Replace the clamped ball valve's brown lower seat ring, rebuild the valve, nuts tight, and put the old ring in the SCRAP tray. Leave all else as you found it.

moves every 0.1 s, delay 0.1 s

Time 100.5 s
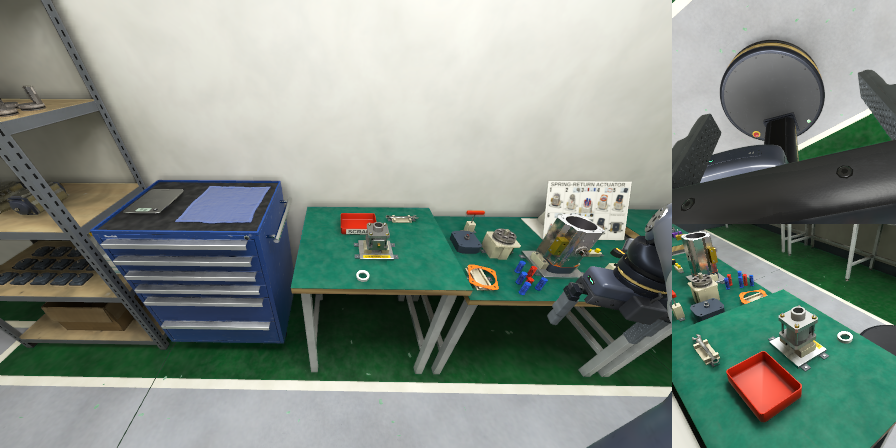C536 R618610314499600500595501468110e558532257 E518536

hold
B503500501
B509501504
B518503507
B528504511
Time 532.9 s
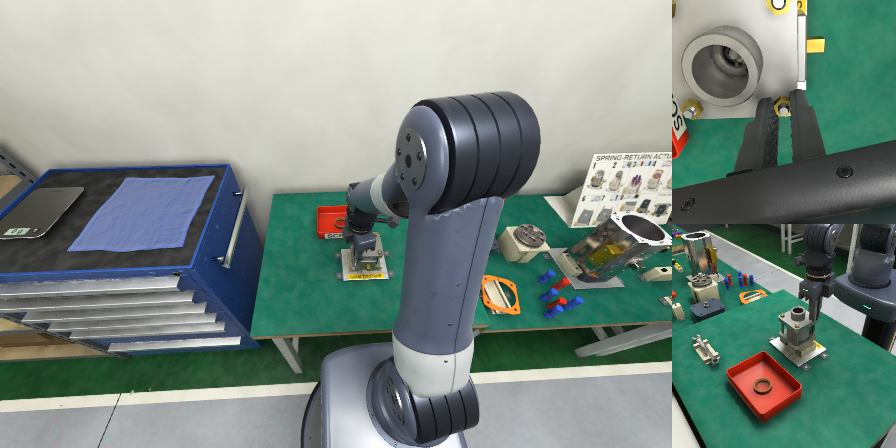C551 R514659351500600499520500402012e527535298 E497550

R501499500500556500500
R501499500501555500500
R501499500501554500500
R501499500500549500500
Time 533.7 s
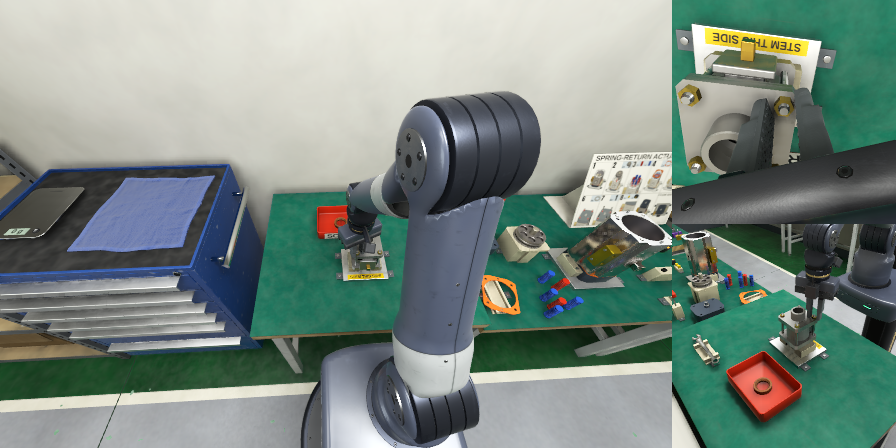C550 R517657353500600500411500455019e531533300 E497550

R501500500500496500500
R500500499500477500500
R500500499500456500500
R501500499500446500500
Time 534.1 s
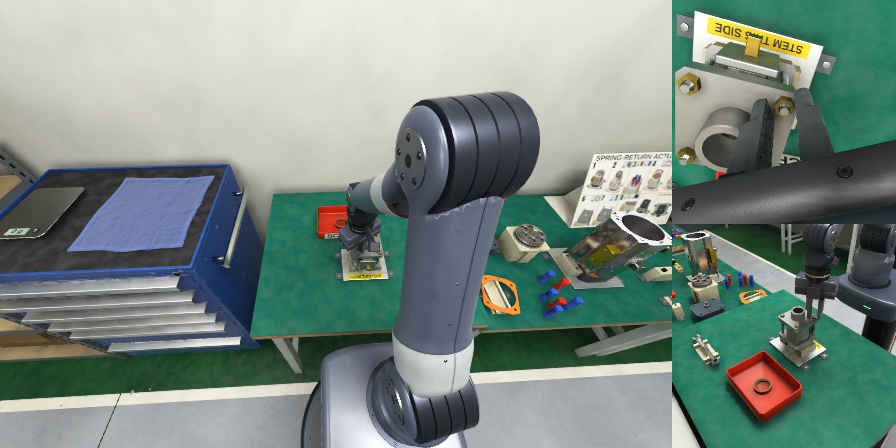C550 R517657353500600500424500435019e531533300 E497550

R501499500500445500500
R501499500500445500500
R500499499500445500500
R500500499500445500500
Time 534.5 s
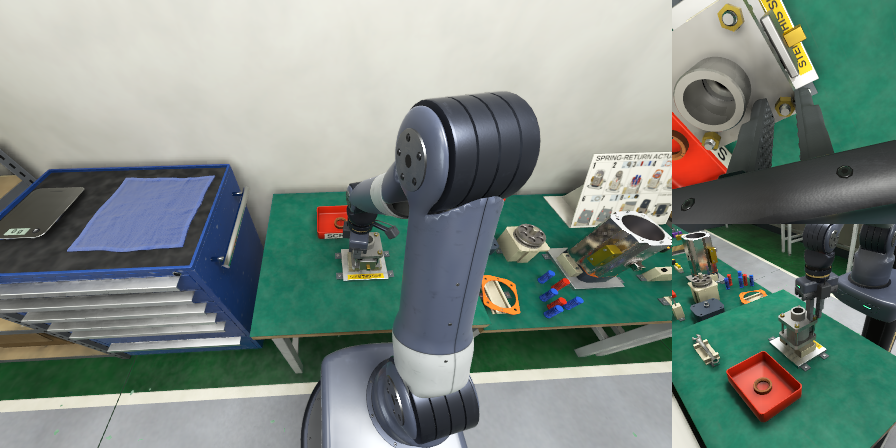C550 R517657353500600500496500400019e531533300 E497550

R501500500500444500500
R501500500500444500500
R501499499500444500500
R500499499500445500500
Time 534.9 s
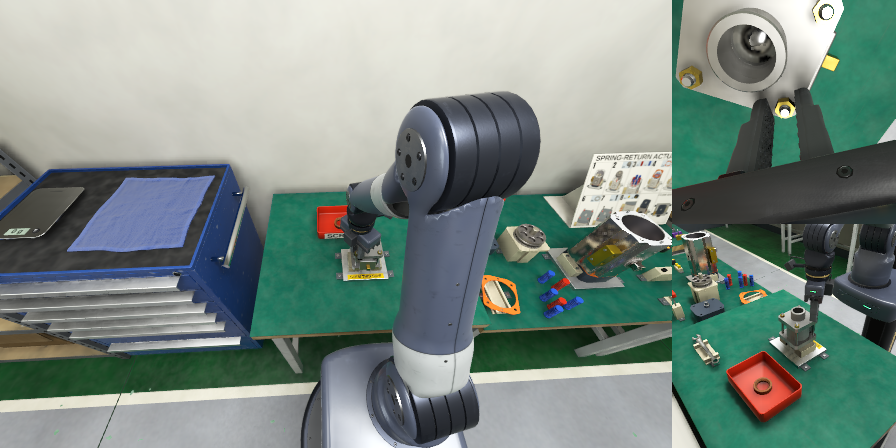C550 R517657353500600500572500431019e531533300 E497550

R500500499500445500500
R501500500500445500500
R501500500500446500500
R501499499500452500500
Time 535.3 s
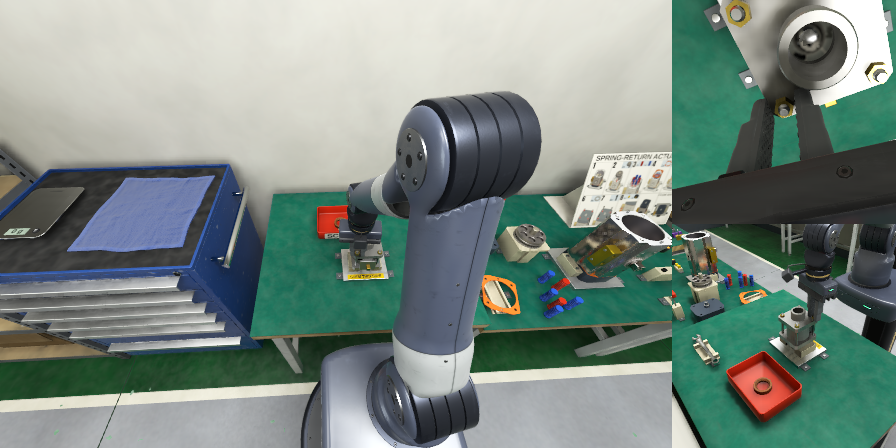C550 R518657353500600500600500506019e531533300 E497550

R500499499500461500500
R500499500500477500500
R501500500
hold
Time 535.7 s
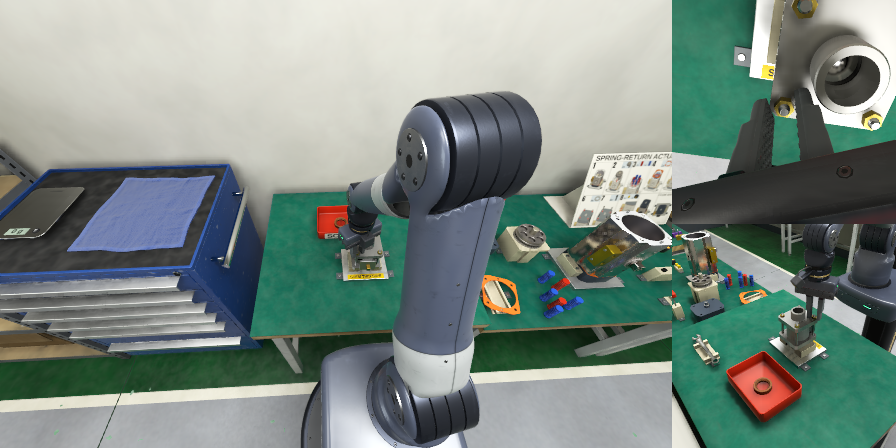C551 R514659352499600500587501550019e527535298 E497550

R501500499500500500481
hold
hold
hold
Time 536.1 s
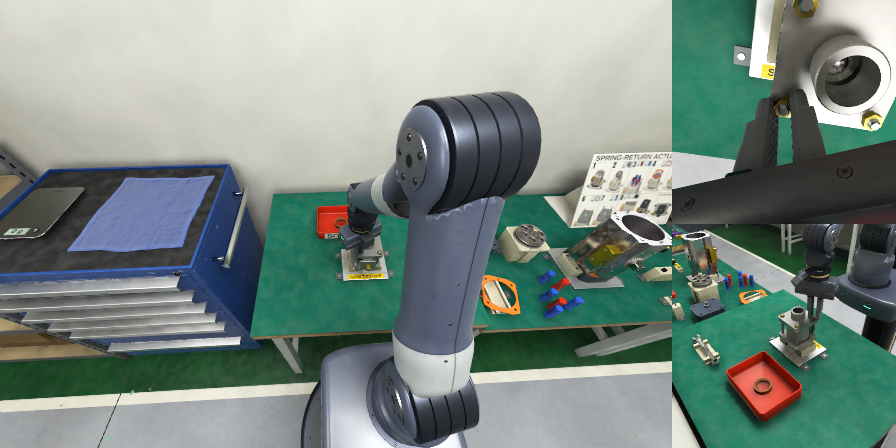C550 R517657353499600500586501551013e531533300 E497550

hold
hold
R501499500500509500500
R501499500500521499500
R501499500500536499500
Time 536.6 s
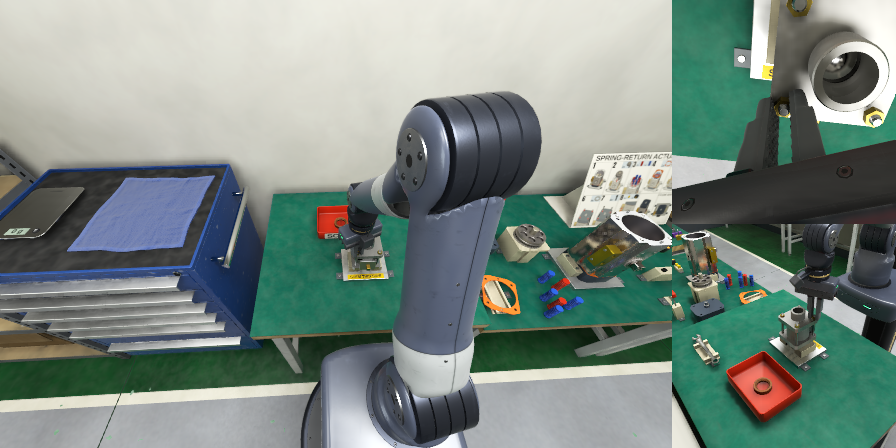C550 R517657353499600500591501542012e531533300 E497550

R501499500500549500500
R501499500500554500500
R501499500500555500500
R501499500500556500500
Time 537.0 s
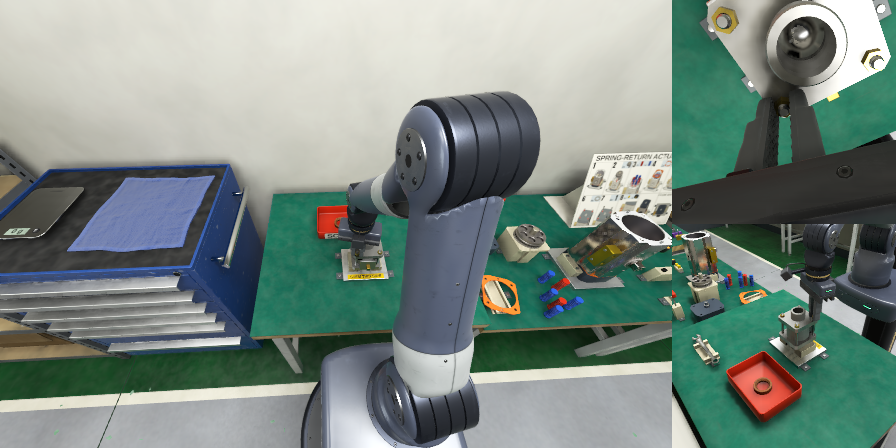C551 R514659351500600500596500471012e527535299 E497550

R501499500500555500500
R501499500500556500500
R501499500500555500500
R501499500500555500500
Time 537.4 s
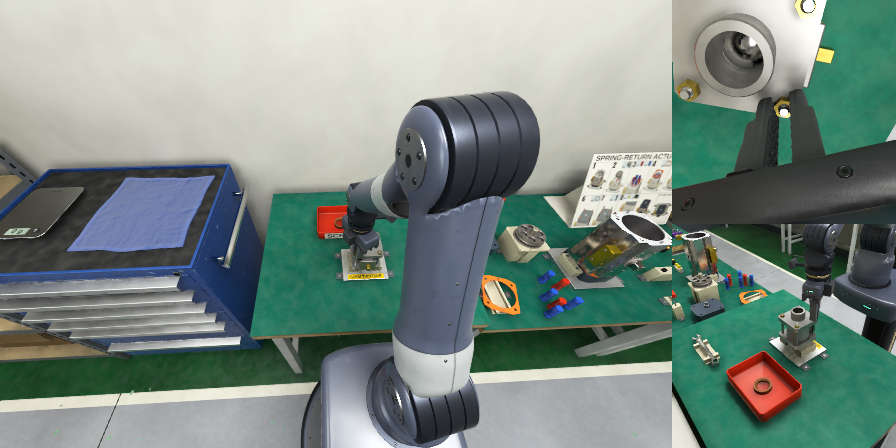C551 R514659351500600499542500409012e527535299 E497550

R501499500501553500500
R501499500500542500500
R500499500500529500500
R500499500500515500500
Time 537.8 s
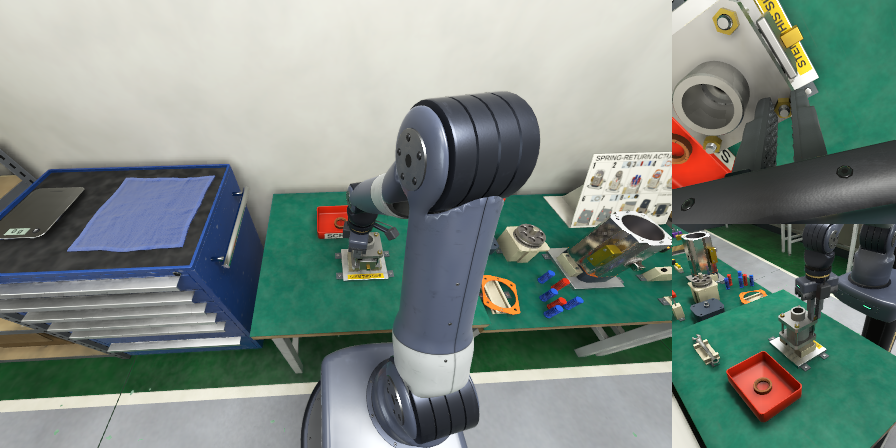C550 R514659351500600499477499403014e527535299 E497550

hold
hold
R500499500501501500510
R500499500501501500506
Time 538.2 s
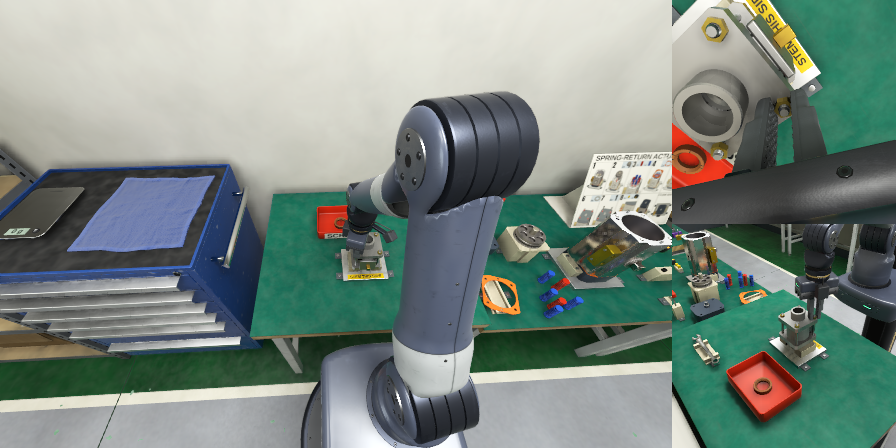C551 R514659351500600499469499405014e527535299 E497550

hold
R501500499
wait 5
R501500499
hold
hold
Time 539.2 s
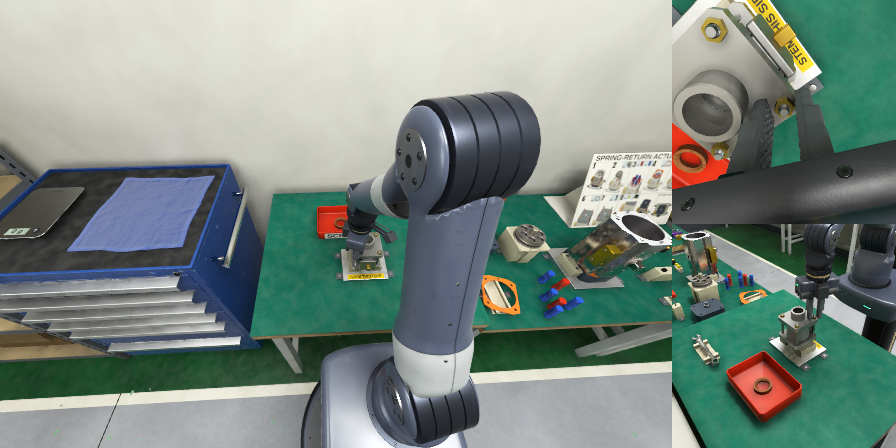C550 R518657353500600500469500405020e531533300 E497550

R501490499
R501480501500497500500
R500474511500487500500
R499476522500475500500
R499487533500466500500
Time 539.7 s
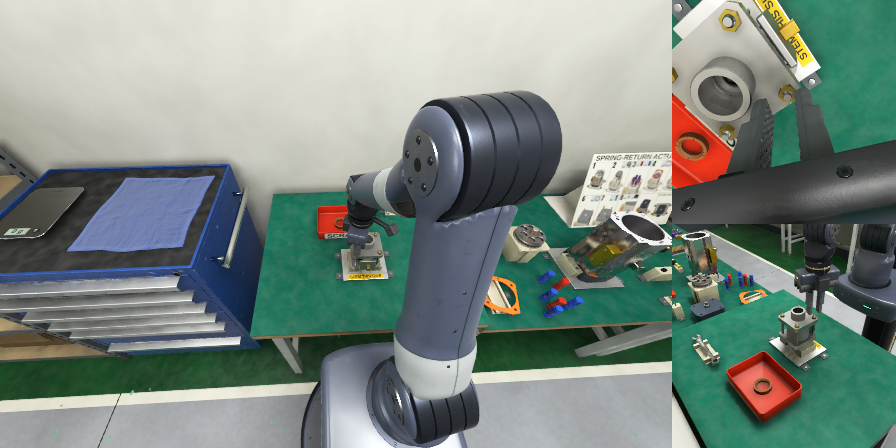C550 R514652353500600500476500403020e528533295 E497550

R499500537499464500500
R499511528499471500500
R499517515500482500500
R500517505501492500500
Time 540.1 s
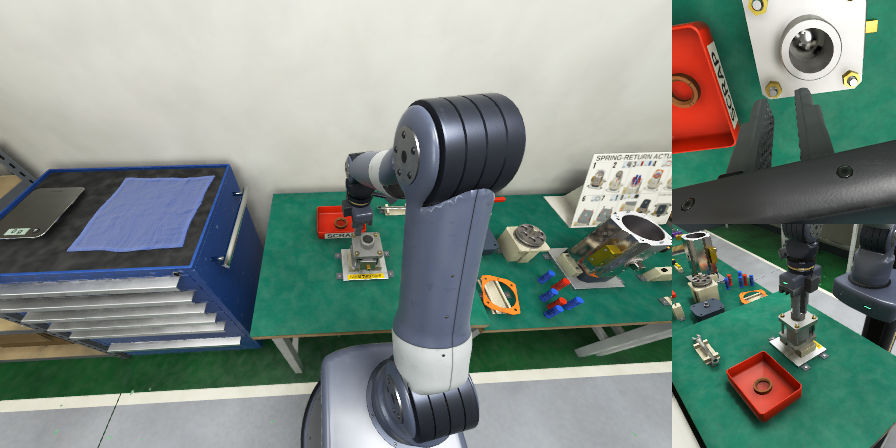C550 R517649368500600499525499403020e531535305 E497550

R501513500501497500500
R501511499
R501510499500500500480
R501506499
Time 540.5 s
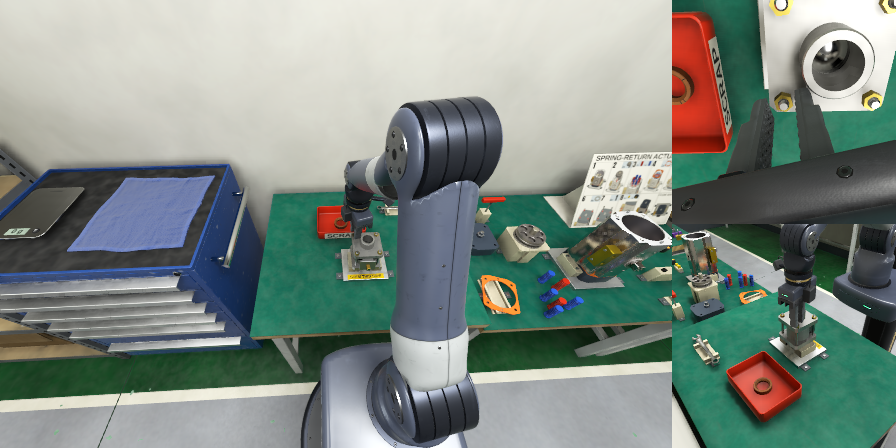C550 R517656370500600500532500405020e530538309 E497550

hold
hold
hold
hold
R500500499500515500500
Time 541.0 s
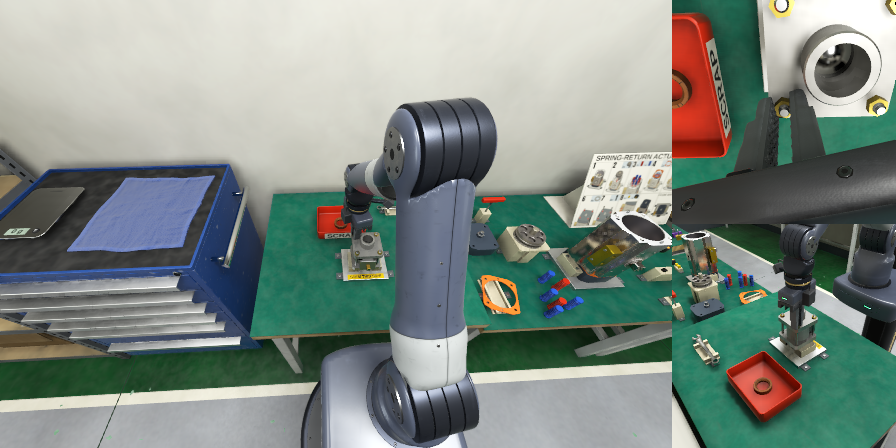C550 R517657370500600500532500405012e529539310 E497550

R500500499500530500500
R500500499500542501500
R500500499501549501500
R501500499501542500500
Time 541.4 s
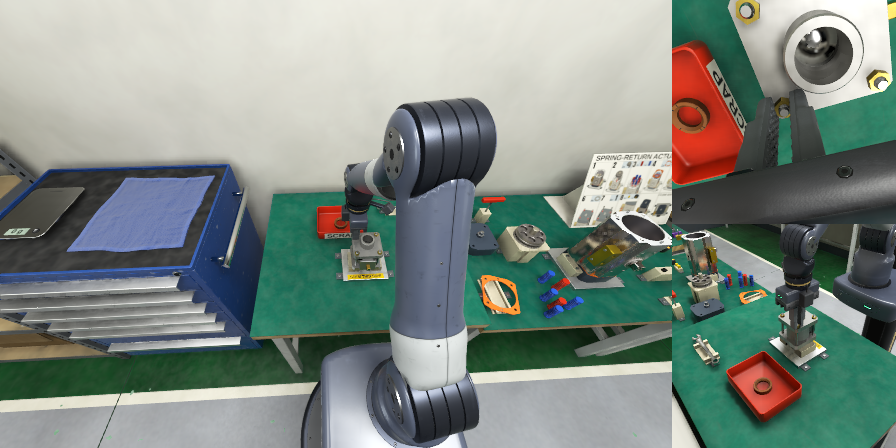C550 R516657370500600499494499400012e529539310 E497550

R501500499500528500500
R501500499500514500500
R500500500500505500500
hold
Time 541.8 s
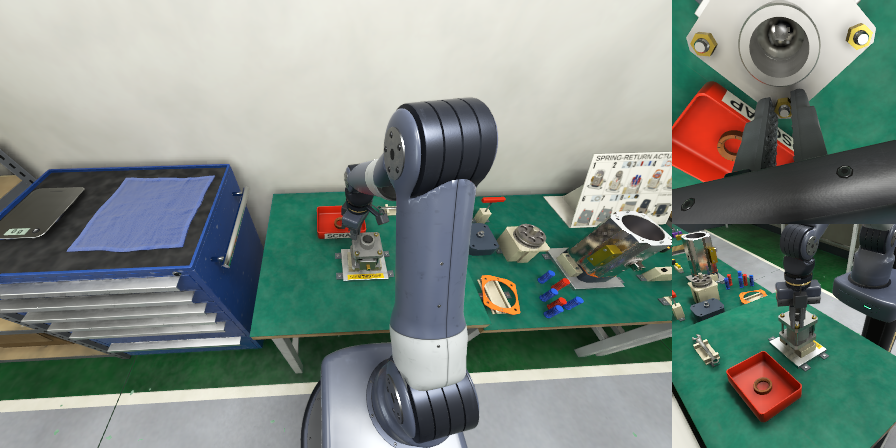C550 R517657370500600500453500412014e529539310 E497550

hold
R500500500500501500510
R500500500500501500506
hold
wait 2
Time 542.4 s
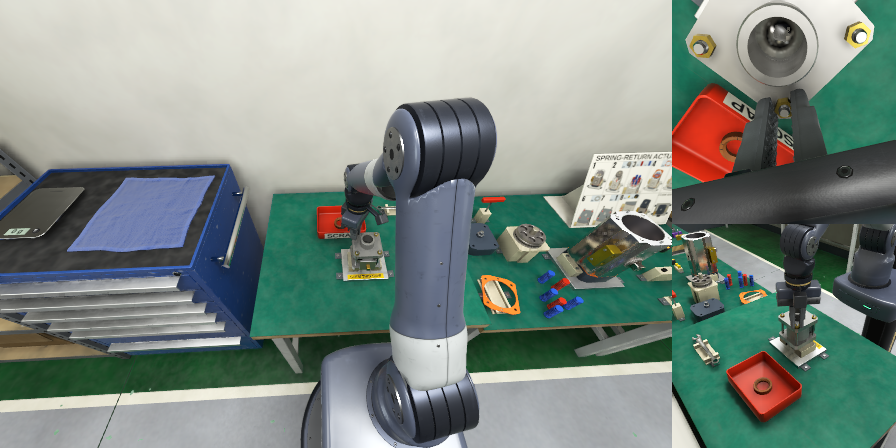C550 R516657370500600500452500412014e529539310 E497550

hold
R501499499
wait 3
R501488499
R503477501500497500500
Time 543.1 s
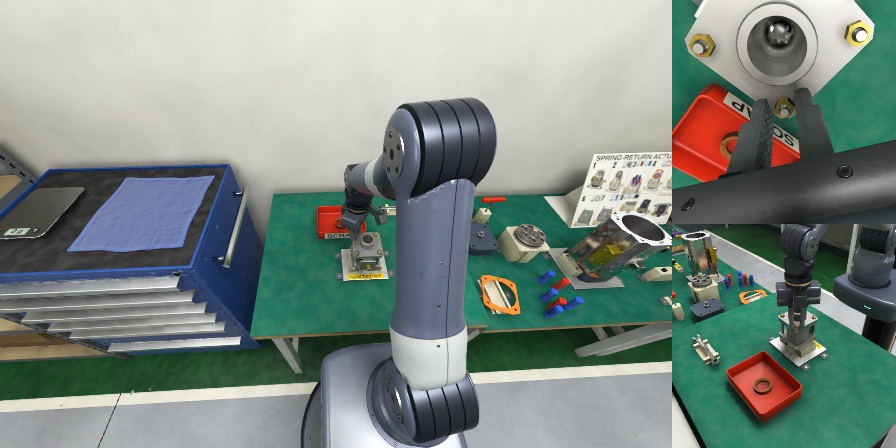C550 R516657370500600500451500413020e529539310 E497550

R513476512500481500500
R525482525500464500540
R534489534500456500540
R536495536500455500540
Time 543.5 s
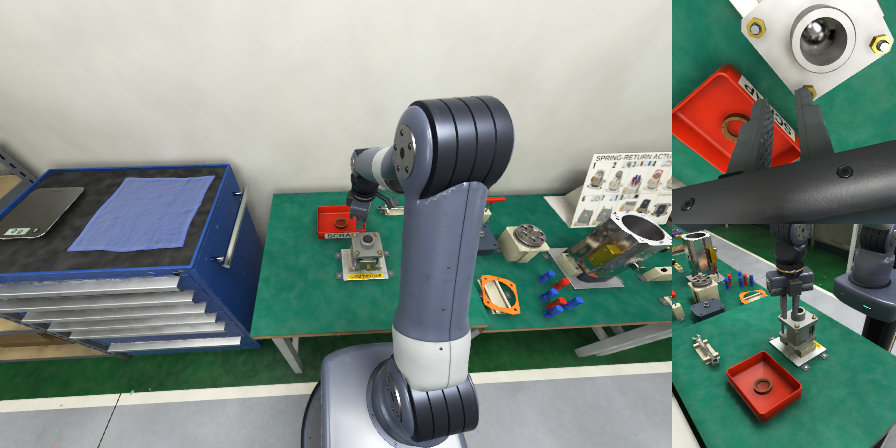C550 R519650374500600500477500403021e529539308 E497550

R537499537500454500540
R537500538500454500536
R537502538500453499500
R537504537500453499500
